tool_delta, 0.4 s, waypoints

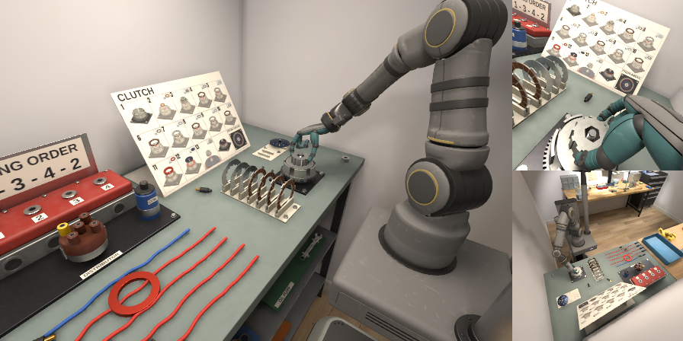R 151 371 721, -23 92 -33, -81 1 59, 31, tips 13 10 105, 13 69 106, 5 38 53. Base. Camera 452, 2 51 86, 100 -3 0

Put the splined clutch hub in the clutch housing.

R498500505500500500485t501513499i501487499m500500500
